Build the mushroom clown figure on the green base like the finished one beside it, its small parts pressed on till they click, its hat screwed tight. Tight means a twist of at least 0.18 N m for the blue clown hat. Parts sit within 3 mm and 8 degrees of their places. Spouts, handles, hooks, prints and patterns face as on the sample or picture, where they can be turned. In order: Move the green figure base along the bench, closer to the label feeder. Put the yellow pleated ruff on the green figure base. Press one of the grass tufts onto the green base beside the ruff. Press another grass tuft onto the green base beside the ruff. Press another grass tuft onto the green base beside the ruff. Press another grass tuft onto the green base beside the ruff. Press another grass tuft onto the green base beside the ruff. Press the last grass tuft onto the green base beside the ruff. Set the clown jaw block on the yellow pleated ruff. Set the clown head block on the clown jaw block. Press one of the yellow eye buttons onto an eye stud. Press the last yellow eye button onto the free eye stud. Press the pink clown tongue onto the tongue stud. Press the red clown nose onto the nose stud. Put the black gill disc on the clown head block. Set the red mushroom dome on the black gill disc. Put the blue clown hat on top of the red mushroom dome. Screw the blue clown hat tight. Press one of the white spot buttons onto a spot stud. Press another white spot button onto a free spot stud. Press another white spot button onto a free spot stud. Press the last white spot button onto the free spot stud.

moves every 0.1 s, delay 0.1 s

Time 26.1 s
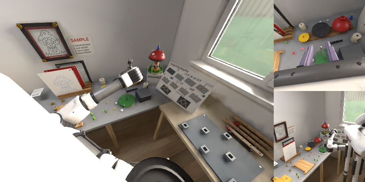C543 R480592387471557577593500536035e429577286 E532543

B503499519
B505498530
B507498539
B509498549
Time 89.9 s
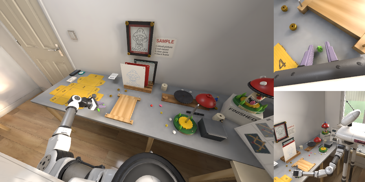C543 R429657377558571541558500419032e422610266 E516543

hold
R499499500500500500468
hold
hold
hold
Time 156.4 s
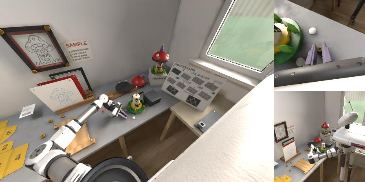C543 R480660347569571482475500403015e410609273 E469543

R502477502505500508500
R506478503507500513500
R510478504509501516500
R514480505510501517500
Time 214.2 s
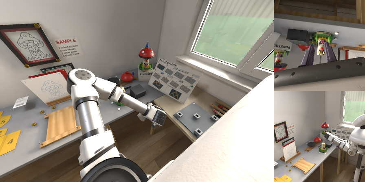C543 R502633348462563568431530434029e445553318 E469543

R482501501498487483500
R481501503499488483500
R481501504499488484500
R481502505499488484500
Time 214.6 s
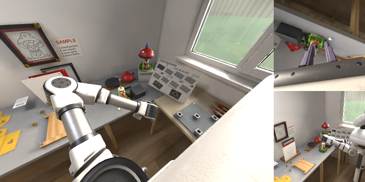C543 R496633348466572561450541424029e431555308 E469543

R482501506499488484500
R481501507499488484500
R481501508499488484500
R481501509499488484500e475519469
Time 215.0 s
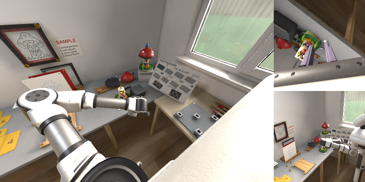C543 R488633351475580554476549416029e419560297 E469543

R482500510499488484500
R482501510499488484500
R482500511499488484500
R482501511499488483500
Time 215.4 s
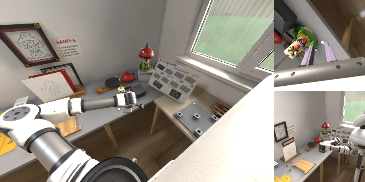C543 R481634355485586549501549413029e411567285 E469543

R482500511499488483500
R481500512499488484500
R482500513499488484500
R482501513499488484500
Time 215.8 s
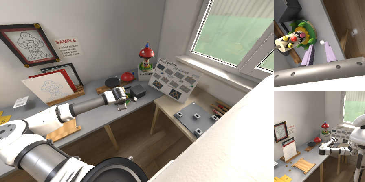C543 R473634359497589545527544415029e405574276 E469543

R482500513499488484500
R482500514499488484500
R482500515499488484500
R482500515499488484500
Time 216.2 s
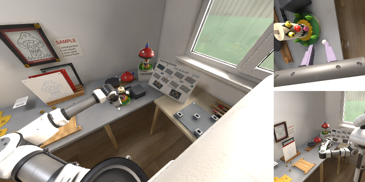C543 R466634365509589544550534420029e403581269 E469543

R482500515499488484500
R483500515499487484500
R482500515499487484500
R482500515499488484500
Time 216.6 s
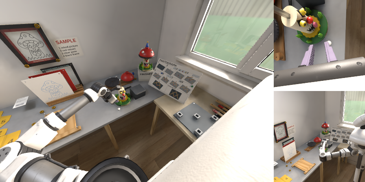C543 R459633371522587545569519430029e403589265 E469543

R482499515499488484500
R483499516499488484500
R483500516499488484500
R482500516499488484500
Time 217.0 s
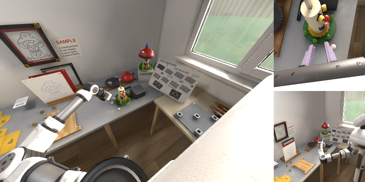C543 R452633377533581548582501442029e404595264 E469543

R482500517499487484500
R483500517499487484500
R484500517499488484500
R483500517499488484500
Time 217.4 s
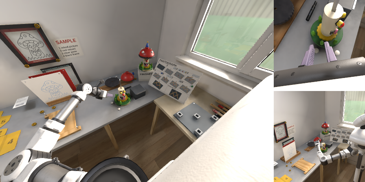C543 R445633384542574553588480458029e405602265 E469543

R483500517499488484500
R483500517499487484500
R484500517499487485500
R485500518499487484500
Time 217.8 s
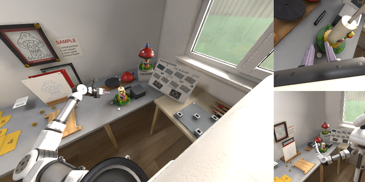C543 R439633390548566558588462471029e407607267 E469543

R485501518499488484500
R485501519499488484500
R486501519499488484500
R487501519499487484500
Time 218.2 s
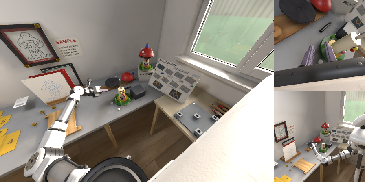C543 R432633398551555566579441488029e410611270 E469543

R487502518499487484500
R488502519499487485500
R488502519499487485500
R491502520499488484500
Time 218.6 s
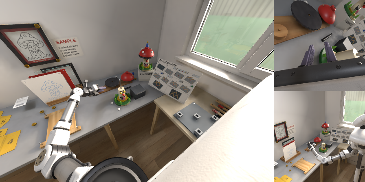C543 R428634405551546573567426500029e413615273 E469543

R491503520499488484500
R493504520499488484500
R494505520499487484500
R497504521499487484500
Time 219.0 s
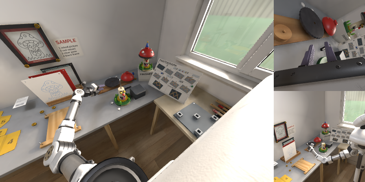C543 R424635414546536581545412513029e416618278 E469543

R498505521499487485500
R502507520499488485500
R503507519500489486500
R505506515500491489500
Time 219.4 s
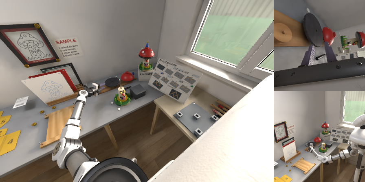C543 R423637422539528588522405521029e420621282 E469543

R504504511499493492500
R503502506
hold
hold
